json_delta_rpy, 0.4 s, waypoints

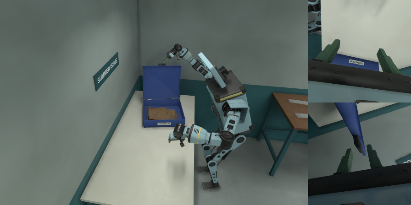R 553 -508 487, 70 20 -69, -2 96 26, 34. L 506 369 191, 0 -41 -91, 100 5 -2, 90. Base. Camera 706 1491 1292, -2 -83 -55, -100 2 1

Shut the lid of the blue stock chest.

{"right": {"position": {"x": 12.9, "y": 3.7, "z": -12.5}, "rotation": {"roll": -0.1, "pitch": 0.1, "yaw": 0.0}, "grip": 0.28}, "left": {"position": {"x": -0.2, "y": -0.1, "z": 0.0}}, "base": {"forward": -0.3, "left": -0.1, "turn_left": 0.0}}
